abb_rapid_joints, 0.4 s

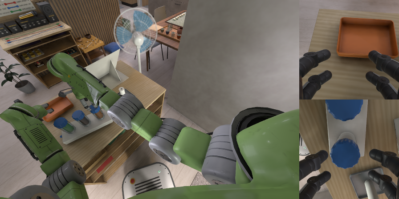R joints -41 53 30 26 126 141 151, 540 200 197, 0 0 -100, 96 27 0, 60, tips 18 -38 147, 18 38 146, -18 38 146, -18 -38 146. L joints 30 -15 72 58 151 87 -111, 576 495 148, 55 37 -75, 56 -83 0, 55, tips 18 36 147, 18 -36 147, -18 -35 147, -18 35 147. Torso joints 663. Base. Camera 104 -18 720, 56 -16 -81, -28 -96 0
T_ROB_R: MoveAbsJ [-40.9,53.1,29.8,26.3,125.6,140.5,150.8], vmax, fine, tool0;
T_ROB_R: g_MoveTo 60.3;
T_ROB_R: Set_thumb [18.4,-38.4,146.6];
T_ROB_R: Set_index [18.4,37.8,146.5];
T_ROB_R: Set_middle [-18.4,37.9,146.5];
T_ROB_R: Set_ring [-18.4,-37.8,146.5];
T_ROB_L: MoveAbsJ [29.6,-14.9,71.8,57.6,151.5,86.9,-111.0], vmax, fine, tool0;
T_ROB_L: g_MoveTo 55.4;
T_ROB_L: Set_thumb [18.4,35.8,146.9];
T_ROB_L: Set_index [18.4,-35.5,146.8];
T_ROB_L: Set_middle [-18.4,-35.2,146.9];
T_ROB_L: Set_ring [-18.4,35.2,146.9];
Set_torso [663.2];
Set_base [0.0,0.0,0.0];

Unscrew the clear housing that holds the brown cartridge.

T_ROB_R: MoveAbsJ [-41.4,50.4,27.5,30.6,126.4,139.4,158.8], vmax, fine, tool0;
T_ROB_R: g_MoveTo 60.4;
T_ROB_R: Set_thumb [18.4,-38.9,146.9];
T_ROB_R: Set_index [18.4,38.2,146.5];
T_ROB_R: Set_middle [-18.4,38.2,146.5];
T_ROB_R: Set_ring [-18.4,-38.1,146.5];
T_ROB_L: g_MoveTo 55.7;
T_ROB_L: Set_thumb [18.4,36.4,146.4];
T_ROB_L: Set_index [18.4,-35.9,146.6];
T_ROB_L: Set_middle [-18.4,-35.4,146.6];
T_ROB_L: Set_ring [-18.4,35.4,146.6];
